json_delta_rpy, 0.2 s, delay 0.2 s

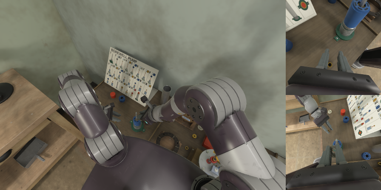R 286 167 259, 10 59 -80, 99 -15 1, 18. L 288 344 61, 28 -55 -79, -89 -47 1, 30. Base. Head 24 56. Camera 6 32 923, 51 23 -83, 41 -91 0

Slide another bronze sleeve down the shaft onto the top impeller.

{"right": {"grip": 0.13}, "left": {"position": {"x": -3.3, "y": 7.7, "z": -5.8}, "rotation": {"roll": 0.4, "pitch": 0.8, "yaw": 3.6}, "grip": 0.32}}
